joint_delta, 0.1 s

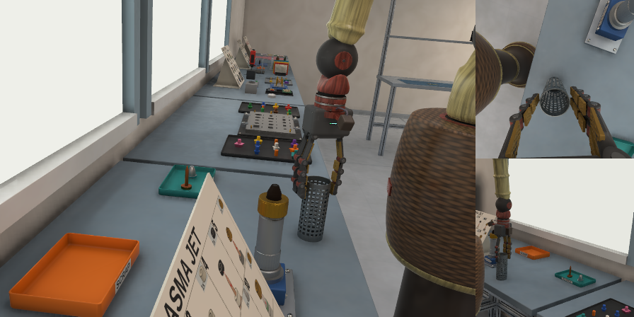R joints -22 13 39 119 1 9 80, 370 136 123, 1 0 -100, 86 51 1, 70. Torso joints 347. Camera 349 1022 460, 21 -92 -31, -97 -25 8

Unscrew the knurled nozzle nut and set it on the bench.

R498460475522495544519500
